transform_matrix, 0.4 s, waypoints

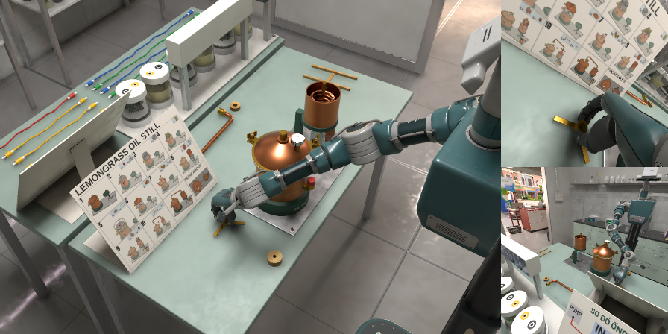R 623 134 24, 0 0 -100, 99 -11 0, 18, tips 15 29 124, 24 61 125, 7 63 125, -10 41 59, -21 40 54. Base. Camera -18 828 1250, 42 -54 -73, -80 -61 -1
matrix: 0.109 0.994 -0.003 0.623 0.994 -0.109 -0.004 0.134 -0.004 -0.002 -1.000 0.024; gripper: 0.018; thumb: 0.015 0.029 0.124; index: 0.024 0.061 0.125; middle: 0.007 0.063 0.125; ring: -0.010 0.041 0.059; little: -0.021 0.040 0.054
base: 0.000 0.000 0.000

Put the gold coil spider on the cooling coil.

matrix: -0.016 1.000 -0.002 0.645 1.000 0.016 -0.003 0.109 -0.003 -0.002 -1.000 0.094; gripper: 0.003; thumb: 0.016 0.041 0.121; index: 0.023 0.058 0.124; middle: 0.006 0.057 0.123; ring: -0.010 0.042 0.057; little: -0.021 0.041 0.051
